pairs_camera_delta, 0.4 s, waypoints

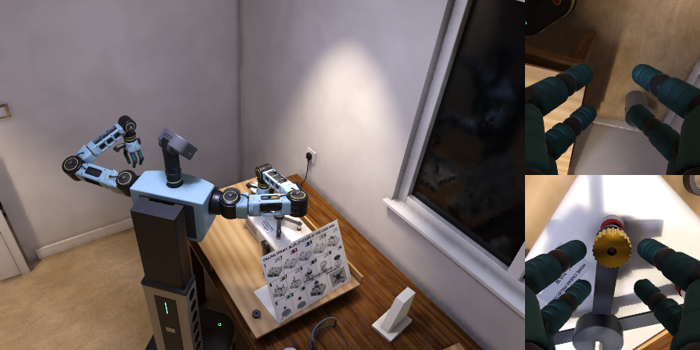R 2 160 2074, -3 80 60, 34 -56 76, 37, tips 18 -27 131, 19 27 131, -19 26 131, -19 -26 131. L -646 -65 2068, -3 80 60, -70 -44 56, 28, tips 19 22 131, 19 -22 131, -19 -21 131, -19 21 131. Base. Camera 1607, 3 -80 -60

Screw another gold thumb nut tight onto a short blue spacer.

R: position x=-4 y=-11 z=+14 rotation rx=+1.6 ry=-47.7 rz=-35.5 grip=-1 thumb thumb_x=+0 thumb_y=+0 thumb_z=+0 index index_x=+0 index_y=+0 index_z=+0 middle middle_x=+0 middle_y=+0 middle_z=+0 ring ring_x=+0 ring_y=+0 ring_z=-1 | L: position x=+0 y=+0 z=+0 rotation rx=-0.4 ry=+0.0 rz=+0.0 grip=+1 thumb thumb_x=+0 thumb_y=+0 thumb_z=+0 index index_x=+0 index_y=-1 index_z=+0 middle middle_x=+0 middle_y=+0 middle_z=+0 ring ring_x=+0 ring_y=-1 ring_z=-1 | base forward=+0 left=+0 turn_left=+0.0
